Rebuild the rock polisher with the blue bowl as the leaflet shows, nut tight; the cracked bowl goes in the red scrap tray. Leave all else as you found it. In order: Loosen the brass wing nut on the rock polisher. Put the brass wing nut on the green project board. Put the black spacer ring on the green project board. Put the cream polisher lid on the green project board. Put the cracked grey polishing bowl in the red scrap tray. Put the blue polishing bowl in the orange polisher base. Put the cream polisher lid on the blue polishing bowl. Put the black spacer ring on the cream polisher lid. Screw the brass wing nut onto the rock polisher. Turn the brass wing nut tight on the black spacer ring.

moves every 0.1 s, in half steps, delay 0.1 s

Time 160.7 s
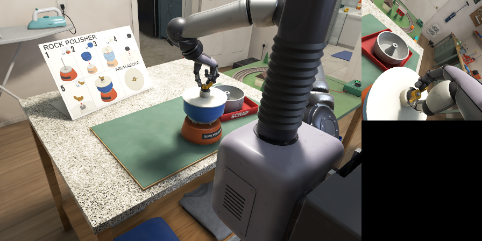C533 R521595456500600500596500529021t507522604i519554605m507558606r492535550e564531417

R502498492500530500500t506503500m498497499r500499502e473494492
R502498492498522500500t507505500i500499500m498496499e481496494
R502498492498518500500t507507500i500498500m497495499r500500499e484498497
R502498492498518500500r500500498e484500497
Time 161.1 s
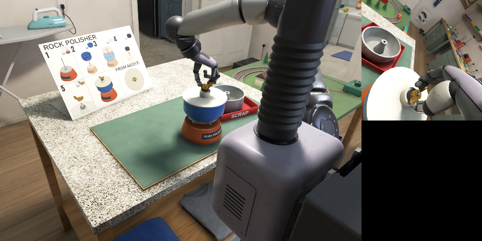C533 R521595456500600501599500510022t505522604i519555605m508558606r492534553e559529415

R502498492498518500500t508506500e486500497
R502498490498518500500t508504500m497495498r500501498e486500497
R502498490498516500500t508503500i500501500m498496498r500501500e486500497
R502498490498518500500t508502500e488500498
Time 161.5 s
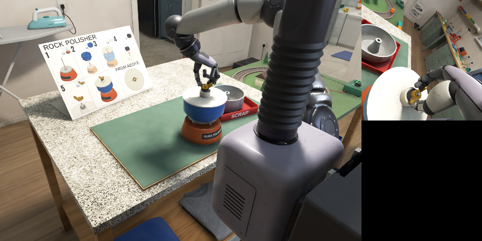C533 R522595456500600500600500501021t505522604i519553605m508558606r492534551e556529414

R502498490498518500500i500502500m497497499r500500502e486500497
R500498490498518500500t508502500m497497499r500499502e486502497
R500498490498518500500r500499502e488502498
R500498490498518500500e488502498
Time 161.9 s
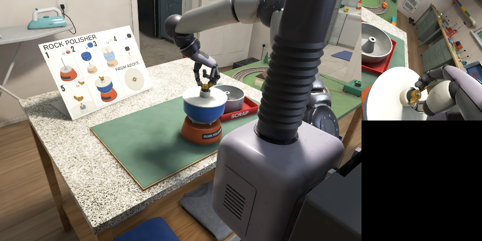C533 R522595456500600500600500492022t504522604i519555605m508559606r492535552e554529413

R500498490498518502500t509504500i500499500m497496499e488502498
R498498489500518502500t509505500m497494498r500500499e488502498
R498498491500518502500t509506500i500498500r500501498e488502498
R498498491498518500500t509505500e488502499
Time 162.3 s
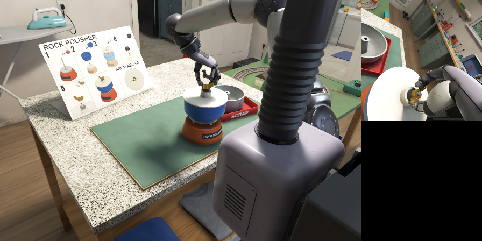C533 R522595456500600500599500483021t504523603i519554605m508560606r492534553e552529412

R498498491498518500500t509504500r500501498e488502499
R499498496500500500500t509502500i500501500m497494498r500500499e502500500
hold
Rr500500501
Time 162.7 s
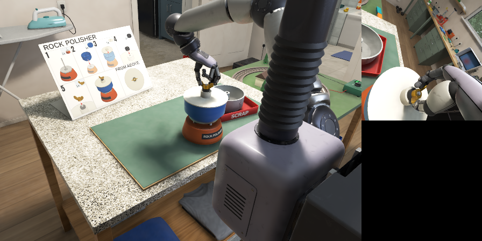C533 R522595456501600501597499476020t503524603i519553605m509560606r492535550e550529412

hold
hold
R497496493500488502500m498495499e498492489
R495496493498474502500t509501501i500501500m498496499r500499501
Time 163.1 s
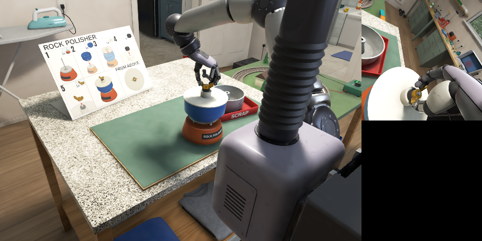C533 R522595456501600501598499479021t504523603i519554605m508560606r492535551e551529412

R496490491498460502500t508496501i501505500m497500499r500499502e503480474
R496476491498454502500t507492501i501509500m497504499r500499504
R499440485498464502500t506491501i500508501m498504499
R505406477498474502500t505493501
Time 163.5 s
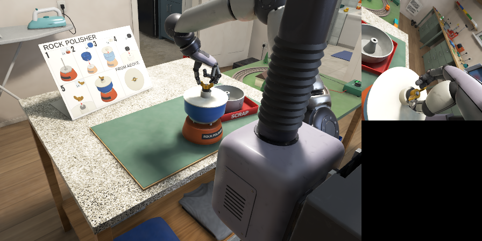C533 R522593456500600500600500500031t510518604i520561605m506563606r492534554e551526408

R517390459498468500500t502497500m499501499e551458450
R527392440500456500500m499500500e575452436
R535402430500446500500e590456431
R536414426498448500500e605476459
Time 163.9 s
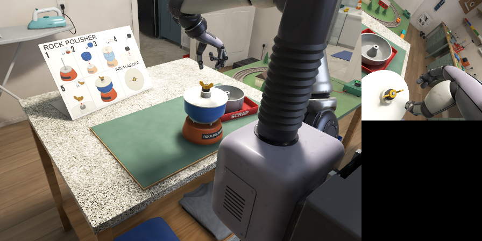C533 R524576449499600500598501520037t513514604i520564606m505564605r492534555e558519400

R530430435498456498500e603500497
R522448454500468498500e587516522
R512470474500480500500e554518524
Re528512514
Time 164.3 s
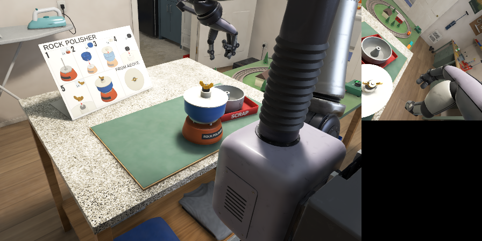C533 R530565439500600500590500543037t513514604i520564606m505564605r492534555e575517396

R499494494
hold
hold
hold
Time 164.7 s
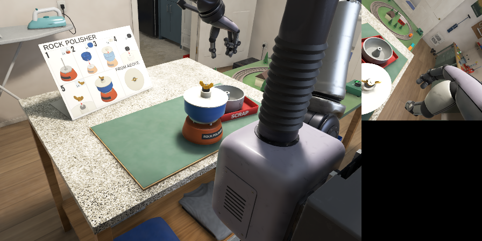C533 R530564438500600499589501545037t513514604i520564606m505564605r492534555e578519398

hold
hold
hold
hold
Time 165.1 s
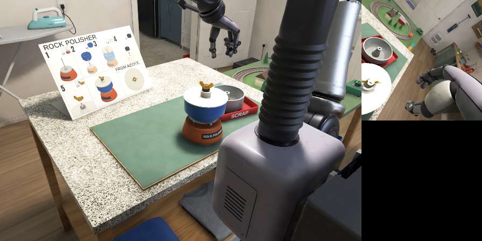C533 R530564438500600499589501545037t513514604i520564606m505564605r492534555e578519398

hold
hold
hold
hold
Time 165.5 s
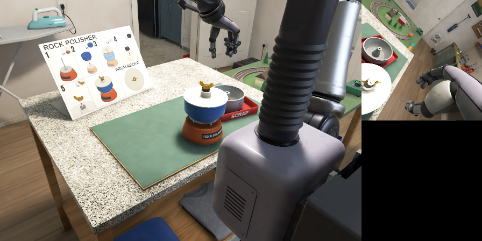C533 R530564438500600499589501545037t513514604i520564606m505564605r492534555e578519398

done
